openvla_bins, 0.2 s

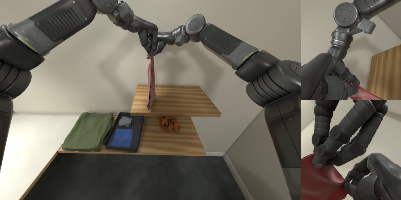R 7 -239 520, -40 42 81, -78 -63 -6, 0, tips 17 45 123, 21 58 126, 4 53 125, -13 49 121, -28 51 109. L 5 -203 423, 20 55 81, -83 53 -16, 0, tips 14 -40 125, 24 -50 125, 4 -51 126, -12 -47 122, -27 -49 110. Base. Head 0 35. Camera 707, 0 -81 -58

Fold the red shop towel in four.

140 132 133 128 129 125 0 128 128 128 128 128 128 128 128 128 128 128 128 128 128 128 141 133 134 128 128 128 0 128 128 128 128 128 128 128 128 128 128 128 128 128 128 128 128 128 128 128 128
